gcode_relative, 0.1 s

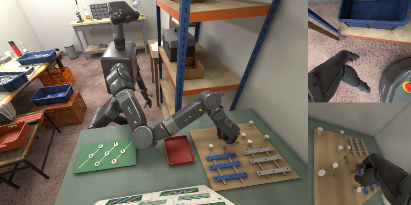R 519 -479 916, -1 0 -100, 80 -61 -1, 9, tips 15 30 124, 15 64 126, 7 44 74, -10 40 66, -22 39 59. L 103 400 347, -26 -48 -84, -57 -62 54, 96, tips 15 12 123, 21 -106 124, 4 -106 125, -13 -107 122, -28 -104 102. Base. Camera 222 -849 1472, -2 76 -65, 100 -2 -6

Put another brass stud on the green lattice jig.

T1 G91 G1 X2.0 Y-1.3 Z-6.1 A-0.1 B0.1 C-0.2 S9.7
